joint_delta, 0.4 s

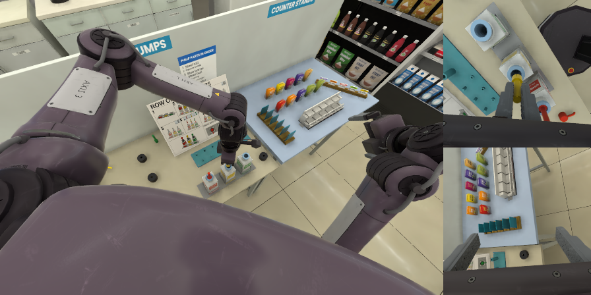R joints 6 -2 9 135 18 -101 23, 494 -290 1191, 64 0 -77, -58 -65 -49, 110. L joints 91 26 -115 107 -66 -6 89, 397 81 984, 0 0 -100, -99 -15 0, 10. Torso joints 886. Base. Camera 119 20 1581, 47 16 -87, 31 -95 0

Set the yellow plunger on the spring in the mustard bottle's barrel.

L486489494478510494488490 B500500500
